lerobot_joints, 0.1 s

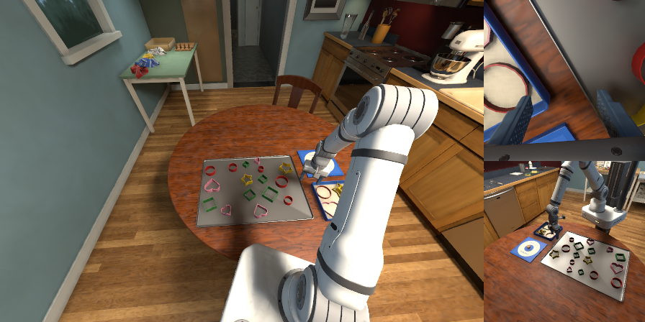R joints 0 39 110 0 31 3, 564 1 825, 0 0 -100, 4 100 0, 70. Torso joints 488. Base. Camera -2 176 1517, 62 22 -75, 33 -94 0
{"j1.pos": -0.2, "j2.pos": 38.9, "j3.pos": 110.2, "j4.pos": -0.3, "j5.pos": 30.7, "j6.pos": 2.5, "grip.pos": 64, "t1.pos": 488.1, "forward.pos": 0.0, "left.pos": 0.0, "turn_left.pos": 0.0}

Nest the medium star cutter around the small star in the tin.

{"j1.pos": -6.9, "j2.pos": 38.2, "j3.pos": 111.9, "j4.pos": -0.4, "j5.pos": 29.8, "j6.pos": 10.7, "grip.pos": 64, "t1.pos": 488.1, "forward.pos": 0.2, "left.pos": 0.0, "turn_left.pos": 0.0}
